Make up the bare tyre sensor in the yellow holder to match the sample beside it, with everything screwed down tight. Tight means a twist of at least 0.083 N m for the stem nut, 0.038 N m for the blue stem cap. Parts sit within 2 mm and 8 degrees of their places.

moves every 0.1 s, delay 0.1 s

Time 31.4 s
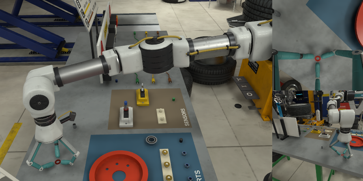C535 R432673386500600500521500402026t500481667i516510667m483510667e514590422

hold
Rt500504501i496497500m504498500
Rt500504501i496498500m504497500
Rt500504501i496498500m504497500
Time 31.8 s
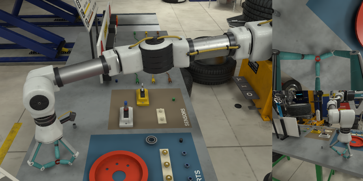C535 R432673386500600500521500402016t500485667i512507667m487507667e514590422

Rt500504500i496498500m504498500
Rt500500499i498499499m502499499
R502500499t500502498i495498497m505498497
hold
Rt500503499i495498497m505498497
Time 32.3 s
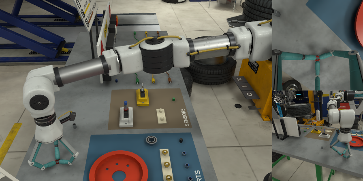C535 R432673386500600500521500402012t500488666i511506668m489506667e514590422

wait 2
R502496499
R502492499
R502489499
R502486500
